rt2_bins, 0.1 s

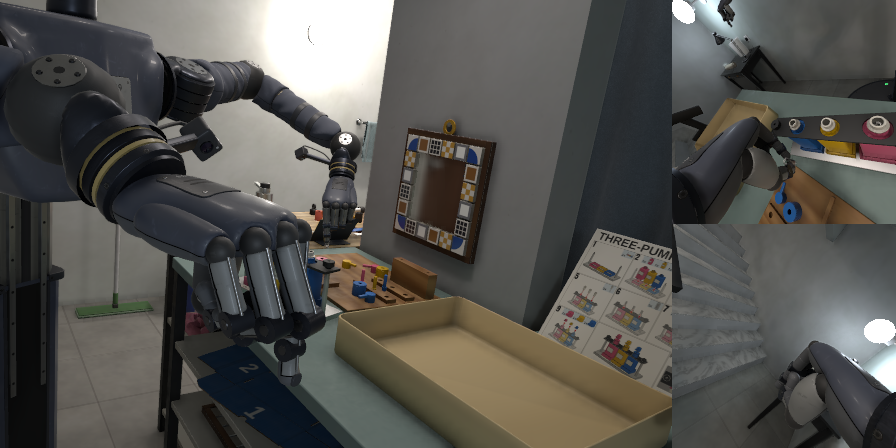R 688 -332 296, 43 1 -90, 90 -1 43, 0, tips 21 44 80, 18 47 124, 6 44 75, -10 40 66, -22 39 60. L 299 471 155, 0 1 -100, -44 90 0, 1, tips 15 -35 124, 16 -56 125, 7 -45 63, -10 -42 56, -22 -42 51. Base. Camera 839 -593 456, -43 88 -22, 88 46 12

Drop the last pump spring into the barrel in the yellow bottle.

0 128 128 128 128 128 128 255 128 128 128 128 128 128 128 128 128 128 128 128 128 128 128 116 116 134 128 128 121 255 128 128 128 128 128 128 128 128 128 128 128 128 128 128 128 128 128 128
